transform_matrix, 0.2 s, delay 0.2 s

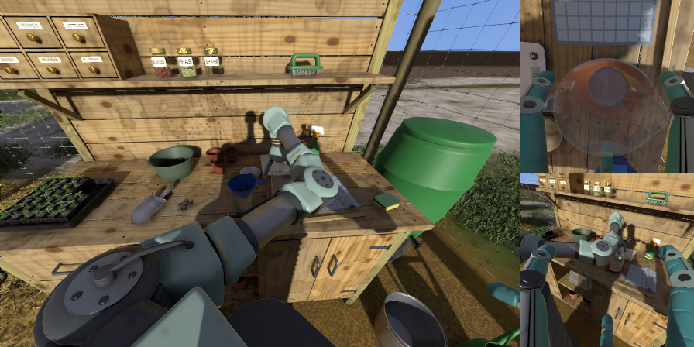R 344 -85 402, 31 93 -21, 84 -38 -40, 142, tips 0 -82 147, 71 41 147, -71 41 147. L 595 368 134, 16 -10 -98, -19 -98 7, 142, tips 0 82 146, 71 -41 146, -71 -42 147. Camera 93 57 558, 61 54 -58, 66 -75 0
right matrix: 0.449 0.836 0.314 0.344 0.052 -0.376 0.925 -0.085 0.892 -0.399 -0.212 0.402; gripper: 0.142; thumb: 0.000 -0.082 0.147; index: 0.071 0.041 0.147; middle: -0.071 0.041 0.147
left matrix: 0.970 -0.186 0.157 0.595 -0.171 -0.980 -0.105 0.368 0.174 0.075 -0.982 0.134; gripper: 0.142; thumb: 0.000 0.082 0.146; index: 0.071 -0.041 0.146; middle: -0.071 -0.042 0.147

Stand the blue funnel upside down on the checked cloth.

right matrix: 0.449 0.836 0.315 0.344 0.052 -0.376 0.925 -0.086 0.892 -0.399 -0.213 0.402
left matrix: 0.965 -0.199 0.171 0.585 -0.188 -0.979 -0.078 0.377 0.183 0.044 -0.982 0.201; index: 0.071 -0.041 0.147; middle: -0.071 -0.041 0.147
